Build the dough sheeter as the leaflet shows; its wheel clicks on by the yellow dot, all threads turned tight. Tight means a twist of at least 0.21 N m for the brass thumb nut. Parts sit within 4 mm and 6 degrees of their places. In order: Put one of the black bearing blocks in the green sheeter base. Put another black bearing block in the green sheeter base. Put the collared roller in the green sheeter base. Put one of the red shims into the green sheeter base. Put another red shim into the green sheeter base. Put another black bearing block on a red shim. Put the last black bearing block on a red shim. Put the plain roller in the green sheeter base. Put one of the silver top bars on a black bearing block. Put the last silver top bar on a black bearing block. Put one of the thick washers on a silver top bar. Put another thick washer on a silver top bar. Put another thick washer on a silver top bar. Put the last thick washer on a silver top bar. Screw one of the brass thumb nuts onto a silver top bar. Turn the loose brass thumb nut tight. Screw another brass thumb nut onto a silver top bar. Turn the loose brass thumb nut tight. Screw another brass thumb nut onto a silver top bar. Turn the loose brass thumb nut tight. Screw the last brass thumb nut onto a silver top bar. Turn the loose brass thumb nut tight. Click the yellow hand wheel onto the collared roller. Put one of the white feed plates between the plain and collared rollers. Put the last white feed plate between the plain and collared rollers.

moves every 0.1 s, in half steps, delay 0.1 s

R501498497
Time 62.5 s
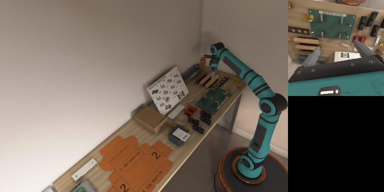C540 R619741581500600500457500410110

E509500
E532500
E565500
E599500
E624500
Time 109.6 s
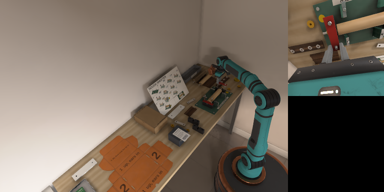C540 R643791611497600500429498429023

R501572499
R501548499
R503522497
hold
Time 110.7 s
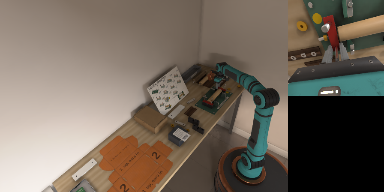C540 R643805611496600500429497429023

R501498499501500499510
R501498499501500499507
hold
hold
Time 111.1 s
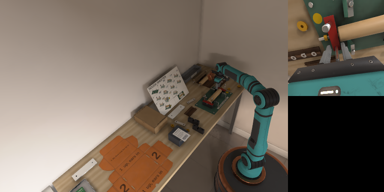C540 R643805611497600500429498429030

R500494497
R501478496
R503456497
R504420499
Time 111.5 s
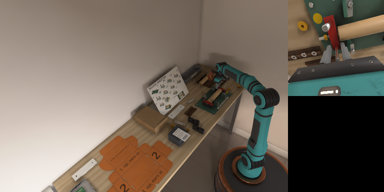C540 R643803611497600500429498429030

R503390497500500500505
R494372486
R482372470500498500500
R459402442500496500500
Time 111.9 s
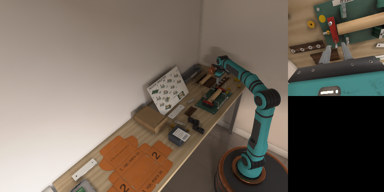C540 R643785610497600500429498429035

R437442416
R419484397500496500500
R410510390500496500500
R409526388499496499500
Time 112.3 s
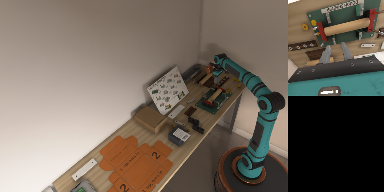C540 R631776596497600500431498428035

R408530389499496499500
R409532388500496500500
R408532386500494500500
R408532387
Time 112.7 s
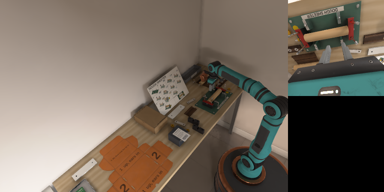C540 R615781577499600500433499426035

R407532387500494500500
R408532389
R409532389500494500500
R407534388
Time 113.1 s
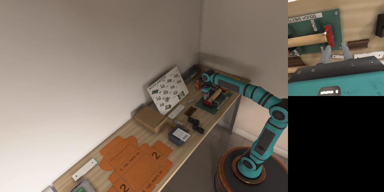C540 R599787558499600501435500424035

R408532387498496501500
R409534386498496501500
R409532389498496501500
R409534391498496501500
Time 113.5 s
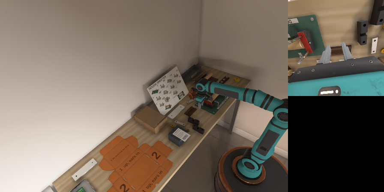C540 R583793538500600501437500422035

R411534395498496501500
R429538413
R451540440
R476530468
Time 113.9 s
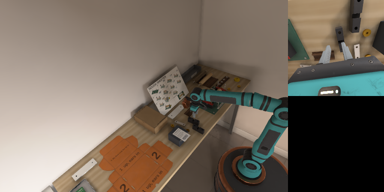C540 R568799521500600501439501421035

R490516487
hold
hold
R500498500500500500500
hold
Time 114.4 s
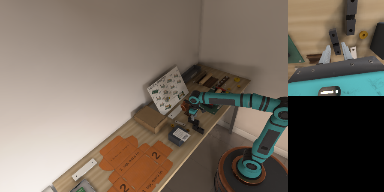C540 R566803519500600500439500421035

R500508500
R503518500
R503530500
R501536502
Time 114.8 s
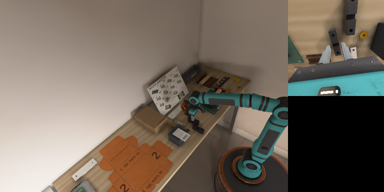C540 R566804519500600500439500421035

R500534500
R502524499
R502512499
hold
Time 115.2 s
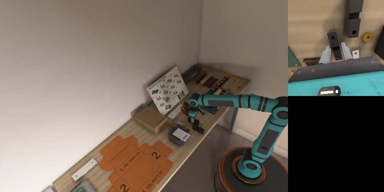C540 R566810519500600500439500421035

hold
R502498499500500500482
hold
hold
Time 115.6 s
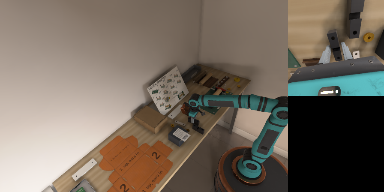C540 R566811519500600500439500421029

hold
hold
R502498499500500500492
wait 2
R503476500
R508452507
R529424528500502500500
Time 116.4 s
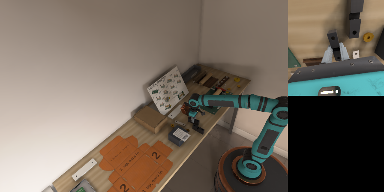C540 R566809519500600500439500421023

R551410554500504500500
R574410577500506500500
R589420591500508500500
R594430599502510499500
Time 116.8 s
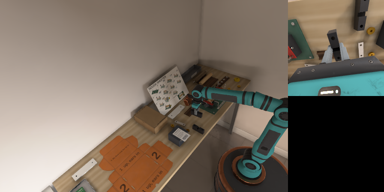C540 R575795529499600499437499422023

R596434602502510499500
R597434602502510499500
R598434600502508499500
R595438597501508499500
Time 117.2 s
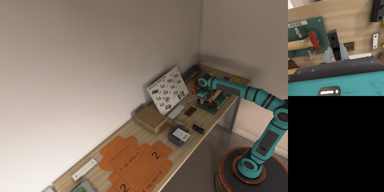C540 R592783547499600499433499426023

R588446590501506499500
R569470570
R546494547501502499500
R522506523
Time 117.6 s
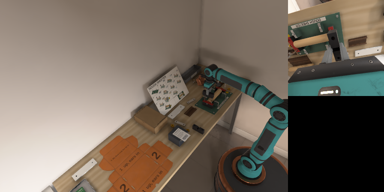C540 R606775561499600500430499428023

R510504507
hold
hold
hold
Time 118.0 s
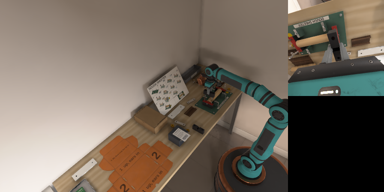C540 R608776563500600500430500429023

R500506497
R500512497500502500500
R500518497
R500520497
R500534497
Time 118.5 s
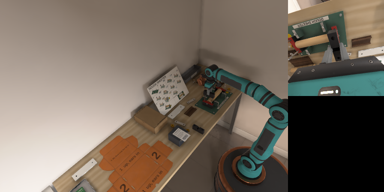C540 R607779563500600500429500429023

R501552499
R501572499
R501580499
R500568497
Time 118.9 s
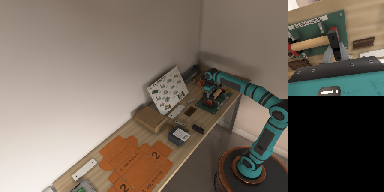C540 R607787563500600500429500429023

R501546496
R503522497
hold
hold
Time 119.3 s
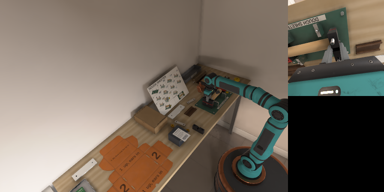C540 R607797563500600500429500429023

hold
R500498497500500500510
R500498497500500500506
hold
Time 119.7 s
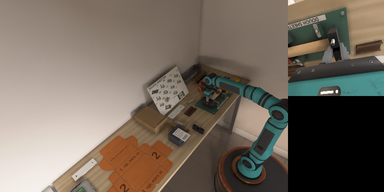C540 R607798563500600500429500429033

hold
R501486499
R501468499
R494456486
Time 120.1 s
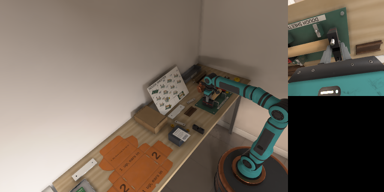C540 R607797563500600500429500429029

R482460462
R463476429
R446496398
R435510378500500500505
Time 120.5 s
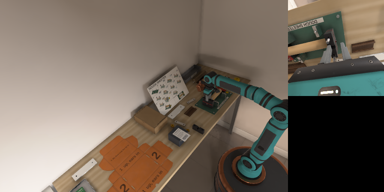C540 R604791558500600500429500429029

R431516369
R429516367
R429518367
R431518366
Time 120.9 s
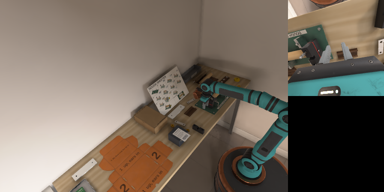C540 R593793536500600501429501429034

R429518364
R431518366
R431518368
R441524390
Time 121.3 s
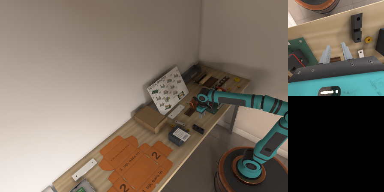C540 R580797513500600501429501429034

R456530419
R475530452
R490518476
R497506492
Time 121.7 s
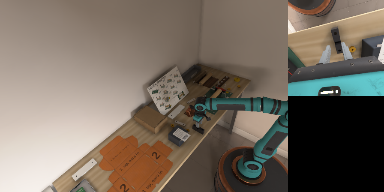C540 R571802498500600501429501429034

hold
hold
hold
R501508501
R501520504
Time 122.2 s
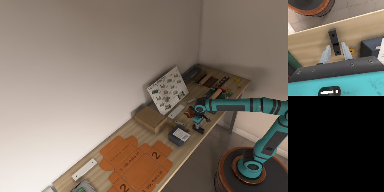C540 R571803497500600500429500429034

R501534504
R501538501
R501532499
R501520499
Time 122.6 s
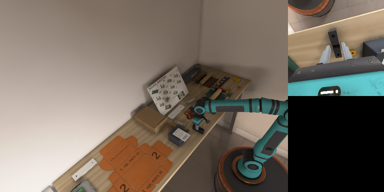C540 R571808497500600500429500429034

R501510499
hold
hold
R501498499500500500482
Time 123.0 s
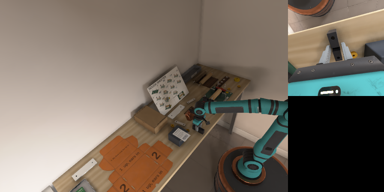C540 R571811497500600500429500429034

hold
hold
hold
R503498500500500500493
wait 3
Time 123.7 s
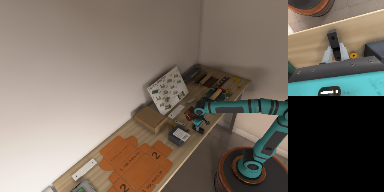C540 R571811497500600500429500429023

R501478499
R501454499
R501416501
R507388507
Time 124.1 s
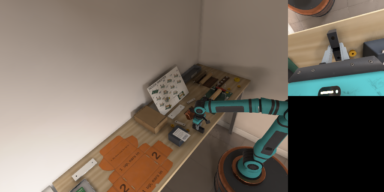C540 R571806497500600500429500429023

R518374524
R537378545
R555404572
R571432593
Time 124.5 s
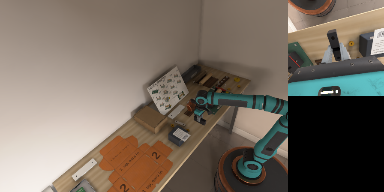C540 R574786502500600500429500429023

R579460607
R584474614
R585482616
R588486616
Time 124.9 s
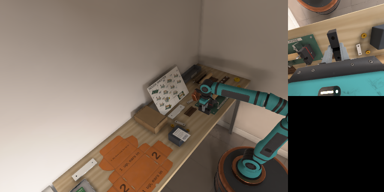C540 R588778521499600499429499429023

R588486616
R588486616
R586486617
R586486617
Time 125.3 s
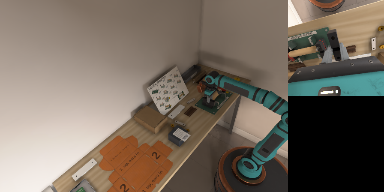C540 R603776541499600499429499429023

R586484617
R588486616
R586486617
R588486616
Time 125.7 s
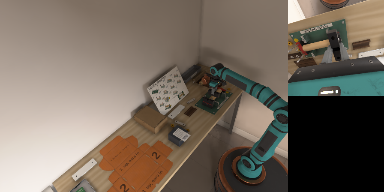C540 R617773561499600499429499429023

R588486616
R588486616
R586486617
R585490616
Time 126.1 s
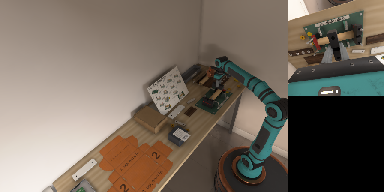C540 R632771582499600499429499429023

R584500612
R577514602
R558528575
R535538547
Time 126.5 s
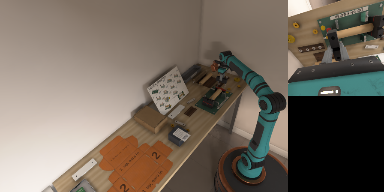C540 R646771601500600499429499429023

R516530518
hold
hold
R501498499
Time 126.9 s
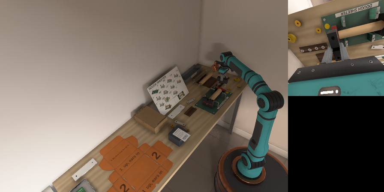C540 R649776605500600500429500429023

hold
R501500499
R500506497
R499514499
R499518499
R500522497
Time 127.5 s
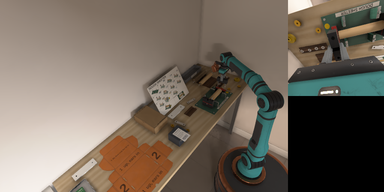C540 R649778605500600500429500429023

R501536499
R501552499501500501500
R501572499
R501580496
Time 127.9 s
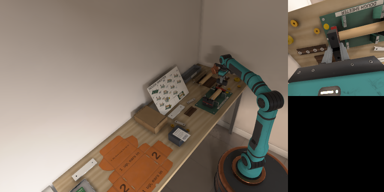C540 R649784605500600500429500429023

R501568496
R500544497
R500520497
hold
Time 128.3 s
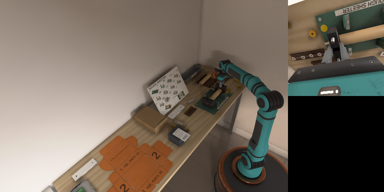C540 R649797605500600500429500429023

hold
hold
R501500499499500499510
R501500499499500499506
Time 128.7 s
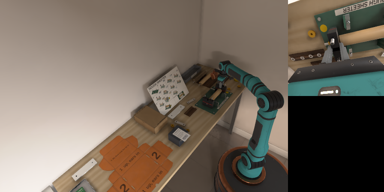C540 R649798605499600501429500429023

hold
hold
R501492496
R501478496
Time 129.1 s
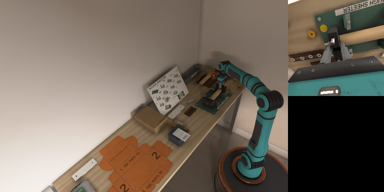C540 R649798605500600500429500429029

R501458499
R496432510500506500500
R487416527500518500500
R471424558500542500500
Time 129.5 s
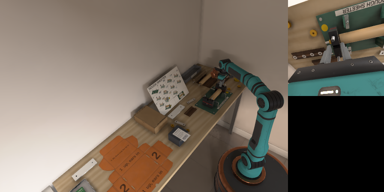C540 R649792606500600500429500430029

R457446585500568500523
R447478606500592500500
R441500614500608500500
R441512616500616500500
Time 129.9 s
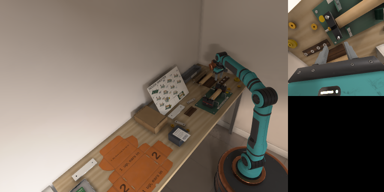C540 R642782619500600500409500459052

R441516617500618500500
R441524614502616500500
R443536611502608500500
R453556595502592499500
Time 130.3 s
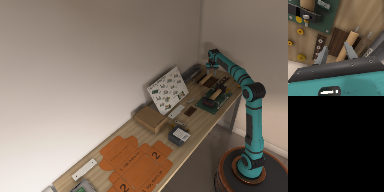C540 R632785640500600499404500528052

R462572578500572500500
R476574547501544502500
R488560523501520502500
R496534504
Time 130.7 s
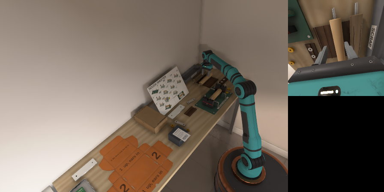C540 R624797655500600499427501569052

hold
hold
hold
hold
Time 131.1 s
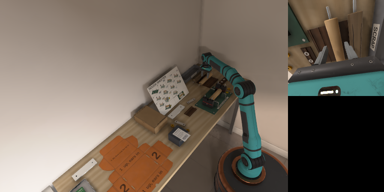C540 R624801656500600500429500570052

R501508499
R499520499
R499534499
R499540499
R500540497
